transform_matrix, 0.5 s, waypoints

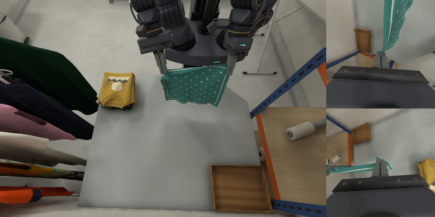R 439 -227 334, 56 26 -79, 0 -95 -31, 1. L 439 5 333, 47 1 -88, -88 0 -47, 2. Base. Camera 817 -208 817, -42 -3 -91, -3 100 -2
right matrix: 0.828 0.003 0.561 0.439 -0.172 -0.950 0.259 -0.227 0.534 -0.311 -0.786 0.334; gripper: 0.001
left matrix: 0.006 -0.883 0.470 0.439 -1.000 -0.004 0.006 0.005 -0.003 -0.470 -0.883 0.333; gripper: 0.002
base: 0.000 0.000 0.000

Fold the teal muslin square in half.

right matrix: 0.828 0.018 0.560 0.414 -0.158 -0.952 0.263 -0.227 0.538 -0.307 -0.785 0.319; gripper: 0.000
left matrix: 0.006 -0.882 0.471 0.414 -1.000 -0.004 0.005 0.005 -0.003 -0.471 -0.882 0.318; gripper: 0.000
base: 0.000 0.001 0.001
